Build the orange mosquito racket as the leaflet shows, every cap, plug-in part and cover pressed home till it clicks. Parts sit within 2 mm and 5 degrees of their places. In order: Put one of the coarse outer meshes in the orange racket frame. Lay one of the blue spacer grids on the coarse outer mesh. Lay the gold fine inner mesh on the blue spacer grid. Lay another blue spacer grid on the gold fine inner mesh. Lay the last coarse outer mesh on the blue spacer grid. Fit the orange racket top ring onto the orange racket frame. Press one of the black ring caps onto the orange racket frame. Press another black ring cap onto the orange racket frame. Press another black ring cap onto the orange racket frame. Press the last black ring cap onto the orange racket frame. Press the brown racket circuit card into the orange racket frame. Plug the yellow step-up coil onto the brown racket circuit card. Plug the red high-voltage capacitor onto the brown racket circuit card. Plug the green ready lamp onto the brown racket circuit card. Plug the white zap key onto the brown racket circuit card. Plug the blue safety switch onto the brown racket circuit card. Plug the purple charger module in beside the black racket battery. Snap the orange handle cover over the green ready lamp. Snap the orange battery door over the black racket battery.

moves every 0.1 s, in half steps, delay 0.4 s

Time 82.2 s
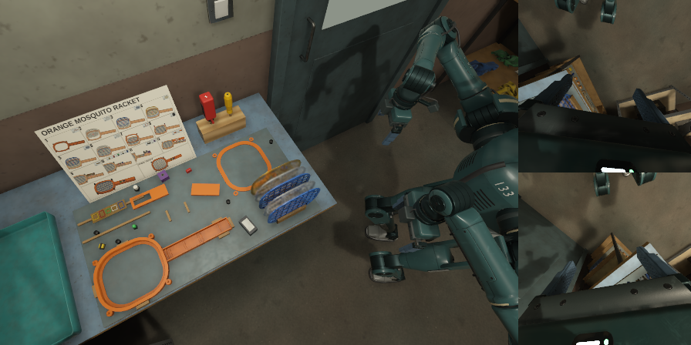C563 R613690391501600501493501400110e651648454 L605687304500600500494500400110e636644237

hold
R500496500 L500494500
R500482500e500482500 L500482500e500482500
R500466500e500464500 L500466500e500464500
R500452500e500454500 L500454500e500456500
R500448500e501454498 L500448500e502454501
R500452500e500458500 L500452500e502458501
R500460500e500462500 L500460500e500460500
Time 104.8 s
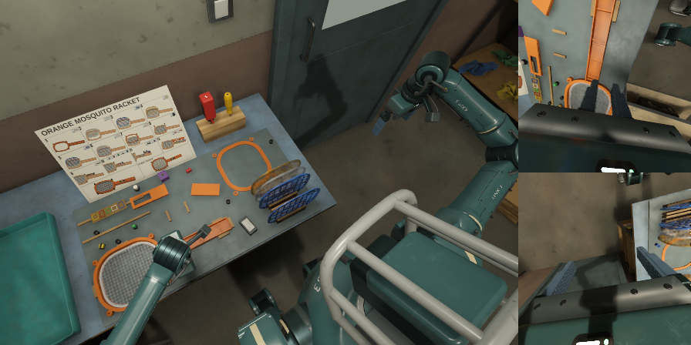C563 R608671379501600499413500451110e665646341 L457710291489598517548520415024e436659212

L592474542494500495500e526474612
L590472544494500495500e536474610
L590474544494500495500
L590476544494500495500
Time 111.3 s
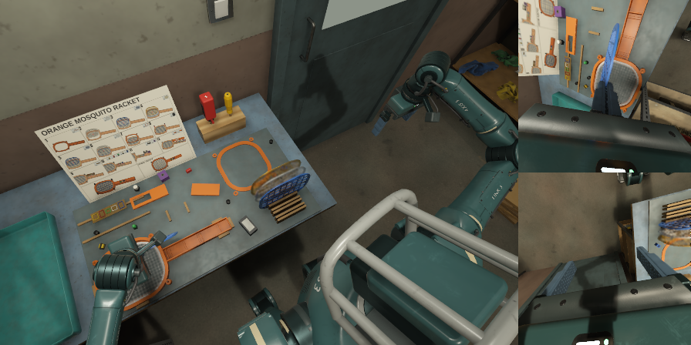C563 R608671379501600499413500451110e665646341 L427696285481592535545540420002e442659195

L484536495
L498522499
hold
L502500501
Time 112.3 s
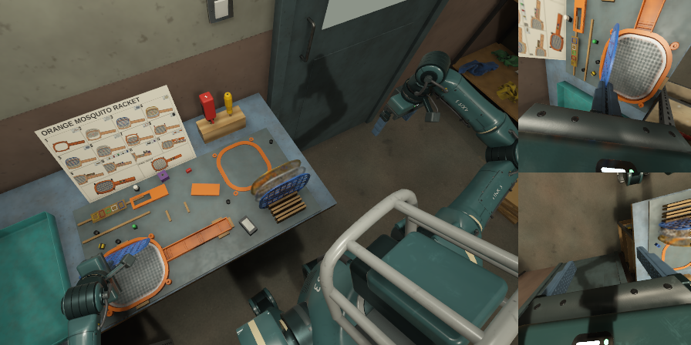C563 R608671379501600499413500451110e665646341 L408705279474587543543550424002e448659185

L496514505500500500526
L498510503
hold
hold
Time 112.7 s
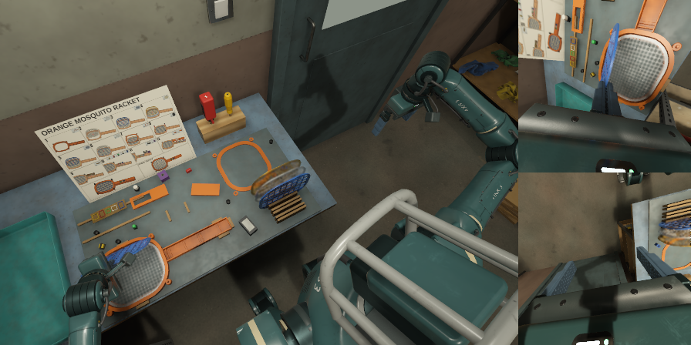C563 R608671379501600499413500451110e665646341 L407708280476587543543549424002e447659187

hold
hold
L502504497
L513522477e512506479
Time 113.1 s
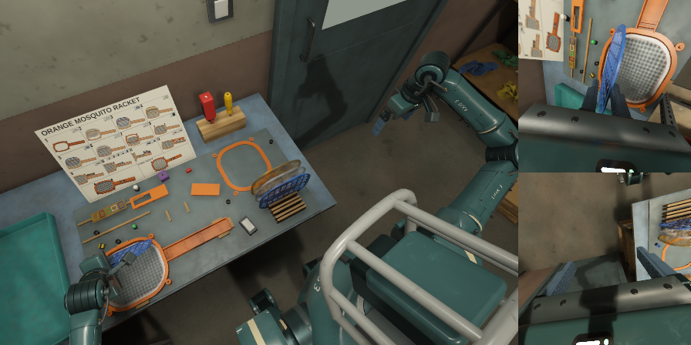C563 R608671379501600499413500451110e665646341 L407709281475587543543549424027e447659187

L524544457e524502460
L526558451e529498457
L524566453e526494467
L522574459e520498475
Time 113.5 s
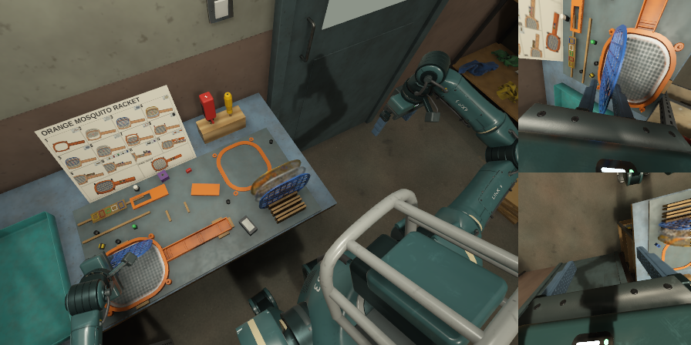C563 R608671379501600499413500451110e665646341 L408710280475587543543549424028e447659187

L519572466
L514564476
L508554483
L505542491
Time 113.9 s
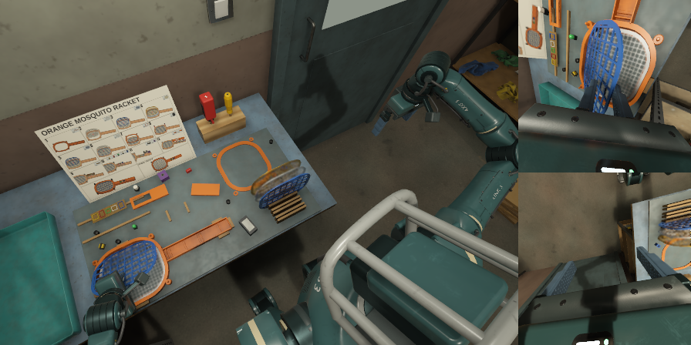C563 R608671379501600499413500451110e665646341 L413723270475587543543549424028e453659179

L504530495
L503516492
L505504491
L507498488
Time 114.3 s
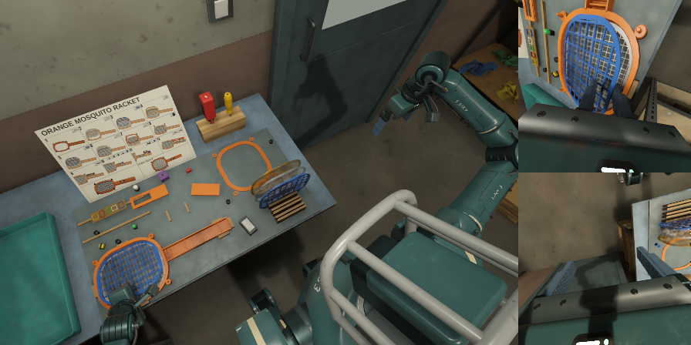C563 R608671379501600499413500451110e665646341 L416737265475587543543549424028e454658178

L507494488
L504480488
L504468488
L506468492
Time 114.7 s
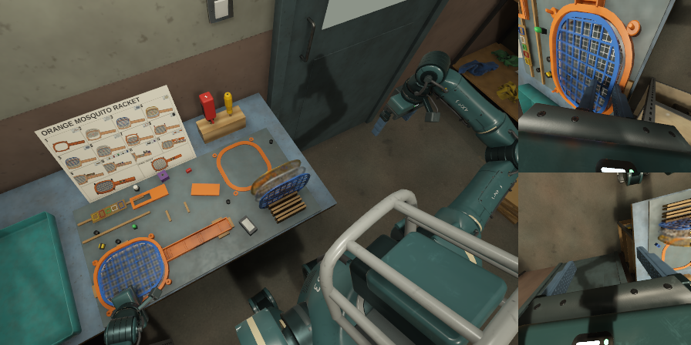C563 R608671379501600499413500451110e665646341 L417740263475587543543549424028e454658178

L505474494e515502484
L502484497
hold
hold
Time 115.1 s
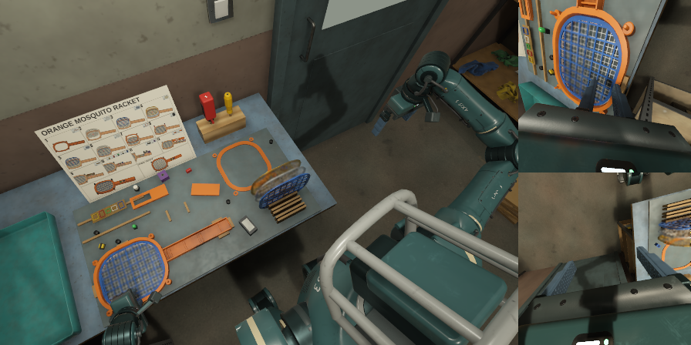C563 R608671379501600499413500451110e665646341 L418735261475587542543549424028e457657175

hold
hold
L505484519492500497496
L512466540485500490500
L525456558480500489500
